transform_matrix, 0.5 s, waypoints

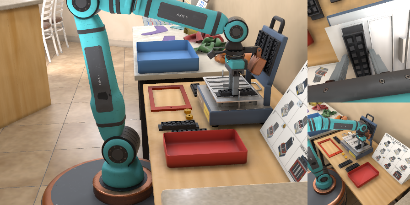R 490 107 130, 0 0 -100, -41 91 0, 49. Camera 764 -1367 639, -35 87 -35, 93 36 -3
matrix: -0.910 -0.414 -0.002 0.490 -0.414 0.910 -0.002 0.107 0.003 -0.001 -1.000 0.130; gripper: 0.049

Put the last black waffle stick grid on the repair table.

matrix: -0.910 -0.414 -0.003 0.489 -0.414 0.910 -0.002 0.108 0.004 -0.001 -1.000 0.123; gripper: 0.009
